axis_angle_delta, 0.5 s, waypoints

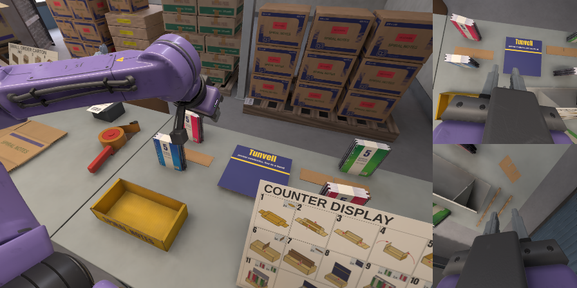R 536 -391 339, 11 0 -99, 73 -67 8, 27. L 493 236 354, 64 4 -77, 0 -100 -5, 27. Base. Head 26 43. Camera 125 37 637, 66 32 -68, 44 -90 0

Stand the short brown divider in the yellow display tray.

right position: -0.1 -0.1 0.0; rotation: -0.06 -0.01 -1.00 0.5
left position: 0.1 -0.1 0.0; rotation: 0.86 -0.05 0.51 0.1
base: 0.0 0.0 8.2
